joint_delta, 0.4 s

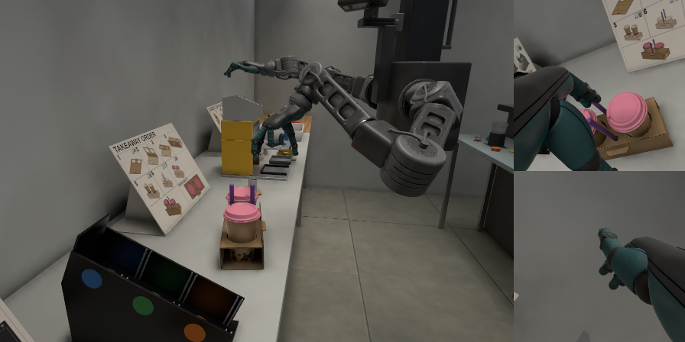R joints 105 72 -90 126 -153 59 -105, 599 -272 1174, 71 -2 -71, 70 -3 71, 0, tips 54 105 72, 21 103 125, 0 88 123, -14 103 122. L joints 55 58 -40 133 50 -107 70, 463 251 1012, 0 0 -100, -96 -30 0, 96, tips 15 12 123, 23 -103 125, 6 -106 125, -10 -40 66. Torso joints 271. Camera 515 1173 1246, 0 -96 -30, -100 0 0

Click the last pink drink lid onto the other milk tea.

R500500500500499501501500t501500501i500501500m500500500r501500500 L507515500510519501507500t500500500i500497499m500500500r500500500
